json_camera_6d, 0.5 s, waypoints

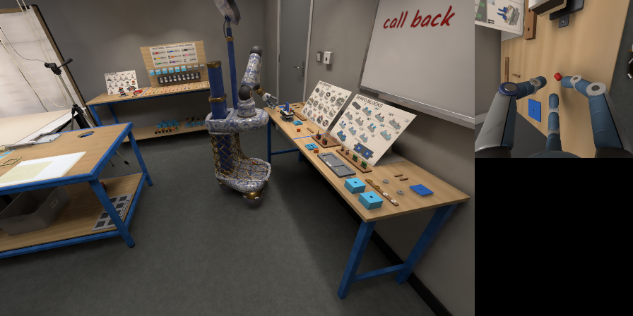R 352 -486 1883, 73 67 14, -59 51 63, 28, tips 0 -22 147, 19 11 146, -19 11 147. Base. Camera 1392, -9 -84 -53
{"arm": {"position": [0.352, -0.486, 1.883], "rotation": [-0.351, 0.537, -0.767, -0.591, 0.508, 0.627], "gripper": 0.028, "thumb": [0.000, -0.022, 0.147], "index": [0.019, 0.011, 0.146], "middle": [-0.019, 0.011, 0.147]}, "base": [0.000, 0.000, 0.000]}

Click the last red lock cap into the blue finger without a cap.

{"arm": {"position": [0.357, -0.472, 1.891], "rotation": [-0.349, 0.540, -0.766, -0.384, 0.663, 0.643], "gripper": 0.028, "thumb": [0.000, -0.022, 0.146], "index": [0.019, 0.011, 0.147], "middle": [-0.019, 0.011, 0.147]}, "base": [0.000, 0.000, 0.000]}
